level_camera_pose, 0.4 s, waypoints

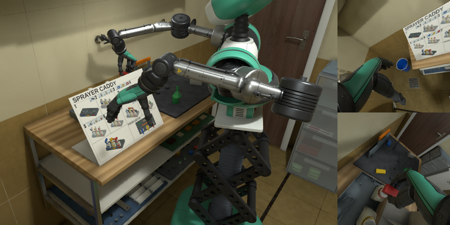R -207 594 1369, -11 99 -10, 63 15 76, 22, tips 16 27 124, 24 64 125, 6 64 125, -10 42 56, -22 42 51. L -93 462 718, 1 100 0, 96 -1 -27, 96, tips 15 12 123, 21 -106 124, 4 -106 125, -12 -107 122, -28 -104 102. Base. Camera 797, 2 52 86, 100 -4 0
R448649592489599490563515576022t500500500i500500500m500500500r500500500l500500500 L477616430501600500596499473096t500500500i500500500m500500500r500500500l500500500 B500500500

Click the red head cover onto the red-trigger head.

R448653592489599490563514576007t502516496i499493498m500492497r500500501l501500500 L477616429
